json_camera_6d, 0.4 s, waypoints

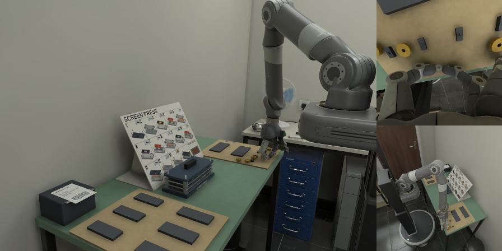R 398 159 1329, -2 97 25, 72 -16 67, 12, tips 0 -19 158, 30 125 156, 0 16 160, -30 125 157. Base. Camera 481, 2 -97 -24
{"arm": {"position": [0.398, 0.159, 1.329], "rotation": [-0.691, -0.196, 0.696, 0.723, -0.155, 0.674], "gripper": 0.012, "thumb": [0.000, -0.019, 0.158], "index": [0.030, 0.125, 0.156], "middle": [0.000, 0.016, 0.160], "ring": [-0.030, 0.125, 0.157]}, "base": [0.000, 0.000, 0.000]}

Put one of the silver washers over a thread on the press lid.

{"arm": {"position": [0.399, 0.161, 1.330], "rotation": [-0.691, -0.195, 0.696, 0.722, -0.157, 0.673], "gripper": 0.000, "thumb": [0.000, -0.017, 0.156], "index": [0.030, 0.122, 0.159], "middle": [0.000, 0.012, 0.158], "ring": [-0.030, 0.123, 0.159]}, "base": [0.000, 0.000, 0.000]}
